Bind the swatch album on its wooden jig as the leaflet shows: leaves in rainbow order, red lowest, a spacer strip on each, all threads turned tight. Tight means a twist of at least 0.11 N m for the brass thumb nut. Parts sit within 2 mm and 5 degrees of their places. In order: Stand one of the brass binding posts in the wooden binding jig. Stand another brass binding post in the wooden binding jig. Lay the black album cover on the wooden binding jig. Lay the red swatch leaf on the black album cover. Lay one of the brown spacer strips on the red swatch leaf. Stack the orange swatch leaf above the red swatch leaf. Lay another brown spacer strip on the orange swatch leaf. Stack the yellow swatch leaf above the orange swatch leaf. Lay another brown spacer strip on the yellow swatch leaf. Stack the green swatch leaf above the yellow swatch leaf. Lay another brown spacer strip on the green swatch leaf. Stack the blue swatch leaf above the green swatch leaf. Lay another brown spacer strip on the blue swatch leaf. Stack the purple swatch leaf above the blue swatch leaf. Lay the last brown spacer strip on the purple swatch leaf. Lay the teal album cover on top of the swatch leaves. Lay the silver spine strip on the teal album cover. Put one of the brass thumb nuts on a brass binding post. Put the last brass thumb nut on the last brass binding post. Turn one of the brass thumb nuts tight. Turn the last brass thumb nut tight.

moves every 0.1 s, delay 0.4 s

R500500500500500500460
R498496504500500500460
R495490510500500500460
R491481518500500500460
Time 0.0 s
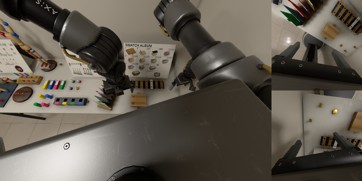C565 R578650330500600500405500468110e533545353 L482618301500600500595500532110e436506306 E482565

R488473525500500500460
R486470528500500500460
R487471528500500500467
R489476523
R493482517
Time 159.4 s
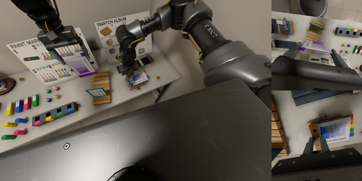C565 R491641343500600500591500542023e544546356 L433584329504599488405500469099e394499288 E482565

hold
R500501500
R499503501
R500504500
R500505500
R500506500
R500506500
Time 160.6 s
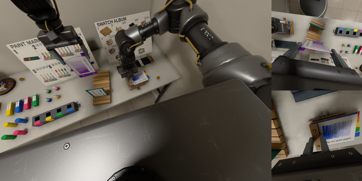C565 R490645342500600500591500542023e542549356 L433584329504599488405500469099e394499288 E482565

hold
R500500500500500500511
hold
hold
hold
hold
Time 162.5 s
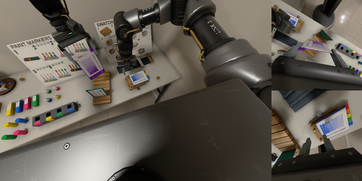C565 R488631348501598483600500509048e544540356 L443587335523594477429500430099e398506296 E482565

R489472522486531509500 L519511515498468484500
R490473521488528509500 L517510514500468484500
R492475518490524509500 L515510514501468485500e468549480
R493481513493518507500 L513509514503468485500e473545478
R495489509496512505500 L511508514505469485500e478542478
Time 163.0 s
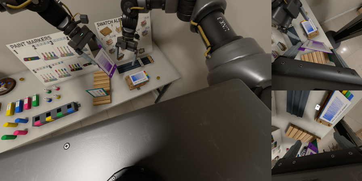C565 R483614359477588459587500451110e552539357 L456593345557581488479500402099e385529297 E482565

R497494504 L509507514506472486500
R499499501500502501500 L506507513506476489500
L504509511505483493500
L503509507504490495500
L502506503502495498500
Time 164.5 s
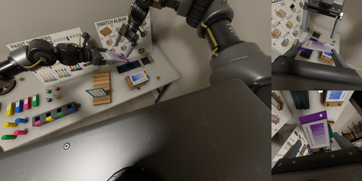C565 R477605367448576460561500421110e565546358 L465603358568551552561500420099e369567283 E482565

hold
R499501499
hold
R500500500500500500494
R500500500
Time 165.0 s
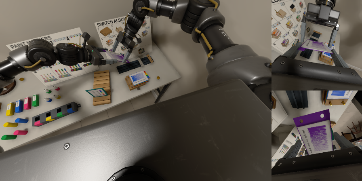C565 R472611363448575459562500421110e562551358 L465603358568551552561500420099e369567283 E482565

hold
R500500500500500500494
R500500500500500500494
R500500500500500500494
hold
R500500500500500500494
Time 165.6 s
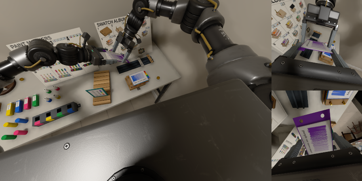C565 R472611363448575459562500421101e562552358 L465603358568551552561500420099e369567283 E482565

R500500500500500500494
hold
hold
L500500500500500499511
hold
L500499500
R500499499
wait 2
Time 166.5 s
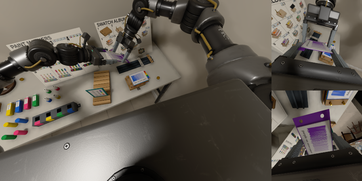C565 R472612363448575459562500421099e561552358 L465604358568551552561500421099e369567283 E482565

hold
hold
L496497497
L489492491
R501501499501497499500 L484481488
R504503496502492498500 L483469487500501501500
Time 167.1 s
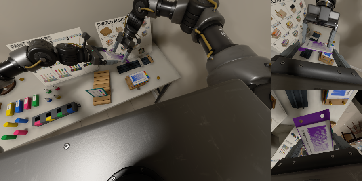C565 R472611363448575459562500421099e562552358 L465603358568551552561500421110e369567283 E482565

R507506494503485497500 L486456488500502501500
R511508492504478496500 L491445489499504501500e491459493
R514510490506472496500 L491446483498511503500e493455493
R516511490507468495500 L485455472496520507500
R516511491508466495500 L483476465495527511500
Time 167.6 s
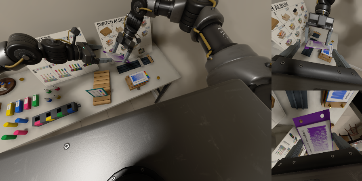C565 R473613362453577456568500427099e560550358 L459593353568551552560500420110e364562278 E482565

R516509492509465497500 L486499465495532513500
R517511493509465498500 L491518469496534515500
R518512495509465499500 L496526475498535516500
R517512496509465500500 L499529479500535517500
R516511496509465502500e488482492 L499530481502535517500e535470529
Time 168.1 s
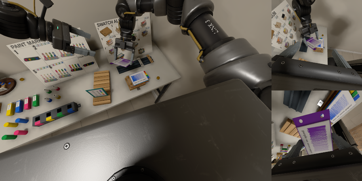C565 R481618358486585449596501473099e541540355 L452573340574562526532501405110e360542274 E482565

R515511495509465503500e494484494 L497531481504534517500
R514511495508465504500e500491498 L493531480506534516500
R513512496507465505500e505495501 L490532479508534515500
R513513497507465505500e509498503 L487533478510534513500
R512513497506465506500e514501505 L485534477511535512500
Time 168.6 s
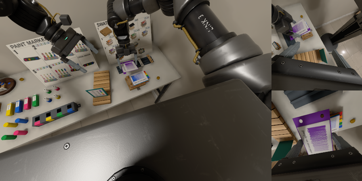C565 R490624355514592464593500538099e529530349 L450586327555582483470501405110e372528285 E482565

R511513496505466507500e516499505 L485532478512534510500
R511513495503466508500e515498504 L488529480512532508500
R510512494502466508500e521504507 L492524485511529505500
R511512494502465508500e524507508 L496519491509523504500
R511512494501465508500 L500514496507516502500
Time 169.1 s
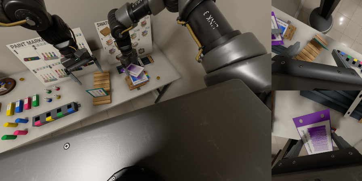C565 R497631353520597488551500586099e532528350 L444604316518595475419501442110e384520293 E482565

R510511494499468508500 L502509499504509501500
R508509494498472507500e525509506
R507508494499477505500e523513506
R505507495499484503500 L500499500500500500500
R503505498499491502500
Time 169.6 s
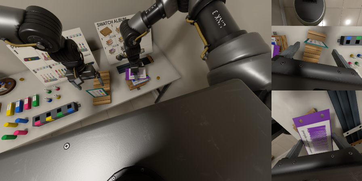C565 R502638350508600501489500599099e543530353 L441615310503599487402500481110e387521296 E482565

L500500500
R500500499500499500500
hold
R500500500
hold
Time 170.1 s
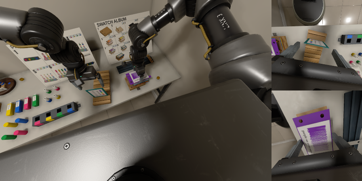C565 R505642348501600500458500591099e552534356 L441615310502599488402500482110e388522296 E482565

hold
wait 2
R499501499 L500508500
R499503499 L500517500
R499504500 L500522500
R500505500 L500522500
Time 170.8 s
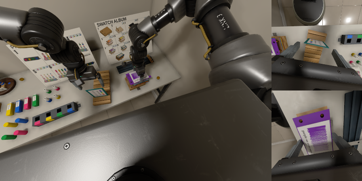C565 R505642348501600500458500591099e552534356 L441615310502599488402500482110e388522297 E482565

R500506500 L500517500
R500506500e500511501 L500512500
R500508500e503515502 L500506499
R501510500e503515502
R500507500e501511501
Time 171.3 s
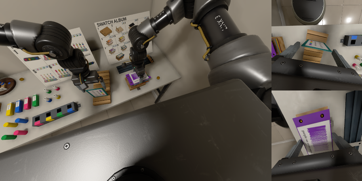C565 R505644348501600500458500591099e551535356 L441625311502599488402500482110e388528299 E482565

R500502499
hold
L500499500500500500494
L500500500
L500500500500500500494
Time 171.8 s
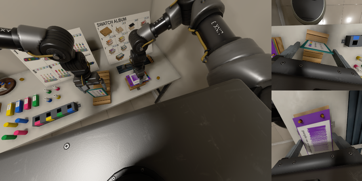C565 R505648348501600500458500591099e552541357 L441627310502599488402500482110e388531300 E482565

hold
L500500500500500500494
hold
L500500500500500500494
hold
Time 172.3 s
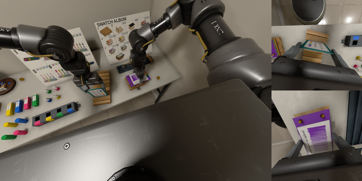C565 R505648348501600500458500591099e552542357 L441627311502599488402500482100e388531300 E482565

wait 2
R500500500500500499511 L500492500
L500482500
L498471500499499500500
R500498500 L497466500497496499500
R500489500 L494467501493490498500
R501480503501502500500 L491473502490487498500
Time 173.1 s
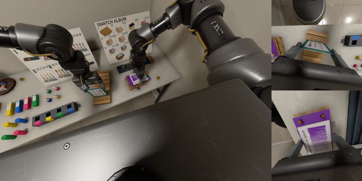C565 R505648348502600500458500591099e552542357 L441624311502599488402500482099e388530299 E482565

R508481517501512499500 L493479503491488497500
R515486533501523497494 L496484502493492498500
R519489546500531496500 L499491501496496499500
R520490552500536497500
R520491553500538497500
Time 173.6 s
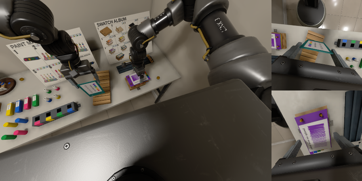C565 R505642349502600501461500592110e553538357 L438609311508597478405500468099e385521294 E482565

R519493550500537498494 L500500500
R518497548501537499500
R520502546501537500494
R522508544502537501500
R524515541503536502494
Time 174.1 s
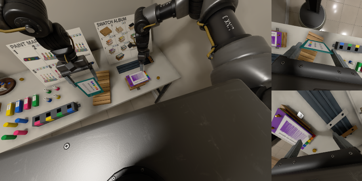C565 R515637374507600497521501598098e559536357 L437606312510596474407500463099e384519293 E482565

R524520535504533503500 L500500500
R522522529505528502494
R516520520504519501500
R510517512503511501494
R505510505
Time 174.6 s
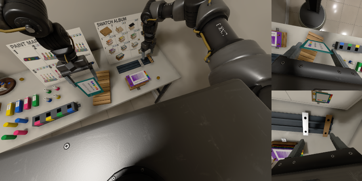C565 R526641398503600496578501563086e560545358 L437606312511596474407500463099e384519293 E482565

R501504501501501500494
hold
R500500499501500500494
R500499500
R500499500500500500494
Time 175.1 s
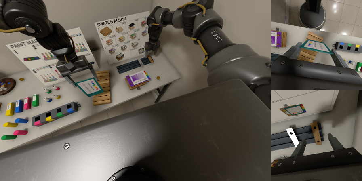C565 R532649406500600500591500541068e562554358 L437606312511596474407500463099e384519293 E482565

hold
R500500500500500500494
hold
R500500500500500500494
hold
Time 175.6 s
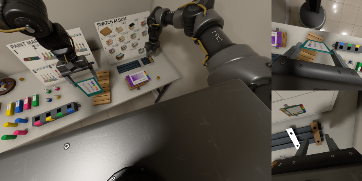C565 R532649405500600500591500541056e562554358 L437606312510596474407500463099e384519293 E482565

R500500499500500500494
hold
hold
hold
R500506500
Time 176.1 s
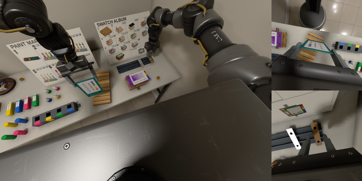C565 R532649406500600500591500541038e562554358 L437606312511596474407500463099e384519293 E482565

R500515500
R500519500500500500497
R500516500
R500510500
hold
hold
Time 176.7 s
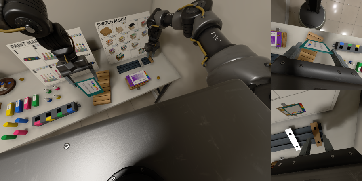C565 R532652405500600500591500541038e562556358 L437606312511596474407500463099e384519293 E482565

R500499500500500500494
hold
R500500500500500500494
hold
R500500499500500500494
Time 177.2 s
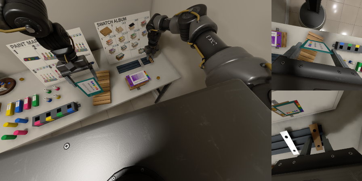C565 R532657405500600500591500541035e560559357 L437606312511596474407500463099e384519293 E482565

hold
R500500500500500500494
hold
hold
R500491500
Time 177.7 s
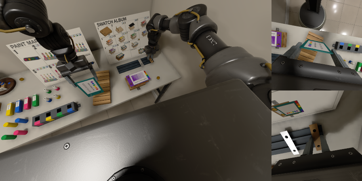C565 R532656405500600500591500541023e560559357 L437606312511596474407500463099e384519293 E482565

R499480499
R495469496499500500500
R488464490
R476465478498500499500e500471501
R468472466 Le501496499
R464480457
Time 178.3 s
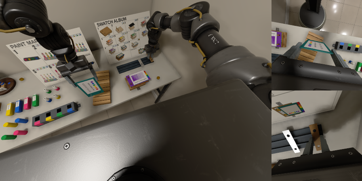C565 R532653405500600500591500541023e562556357 L437606312511596474407500463099e384519293 E482565

R465485453499499500500
R467492451
R468496451e488490499
R469502449500500500500e484492499
R469505448
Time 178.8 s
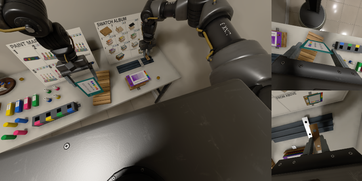C565 R519637392501600499591500541023e563544358 L437605312511596474407500463099e385518293 E482565

R471509449500500501500
R472511450500500501500
R476511455
R480510462501500500500
R486508473
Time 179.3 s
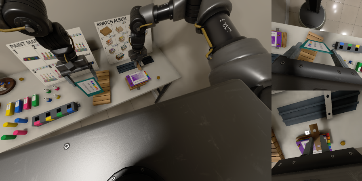C565 R503635365501600499591499542023e557541357 L437605312511596474407500463099e384518293 E482565

R491506483
R496504491
hold
hold
hold
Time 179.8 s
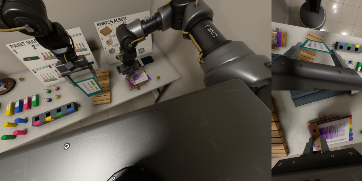C565 R491640344500600501591499542023e545546356 L437605312511596474407500463099e384518292 E482565

R500502500500499500500
R499504500
R499504500
R500504500
R500506500
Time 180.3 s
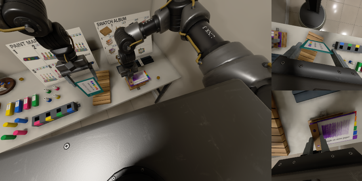C565 R490641341500600500591500542023e543547356 L437605312511596474407500463099e384518292 E482565

R500507500
R500507500
R500506500
hold
hold
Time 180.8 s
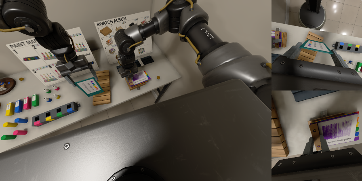C565 R490644341500600500591500543023e542549356 L437605312511596474407500463099e384518292 E482565

hold
R501500500
R501500500500500500511
hold
hold
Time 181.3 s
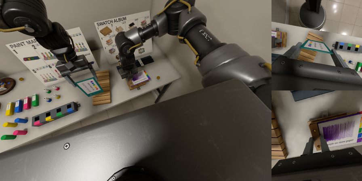C565 R490646341500600500590500543023e542551356 L437605312511596474407500463099e384518292 E482565

hold
hold
hold
R500498500
R500491500
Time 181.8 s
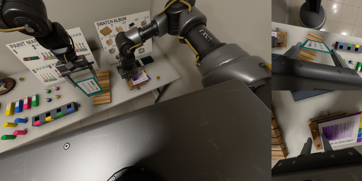C565 R490646341500600500590500543034e542551356 L437605312511596474407500463099e384518292 E482565

R500482501499502500500 L501500501500499500500
R498477504496509499500e501479500 L504501505497496499500
R497477507492517498540e498475499 L509503511492492497500e509505510
R494476512489524497540e500480499 L515505520488487494500e515511515
R493475514487528498540e505490500 L521505527485483491500
R493473515485531499540e509495501 L526503531484478488500
R493473515485531501540e512492501 L530502533484474486500
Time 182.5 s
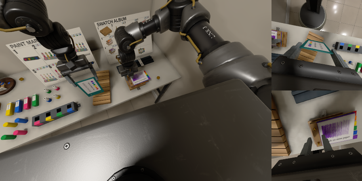C565 R490641342501600498593500538034e543546356 L438606313512595473408500461099e385519293 E482565

R491474514485531503529e517492502 L530502532485472485500
R490476514486531504500 L529503529487471485500
R490477515486531506500 L526504525490470485500
R490477516487530507500 L524505522493468485500
R491478515489527507500 L520505519496467487500
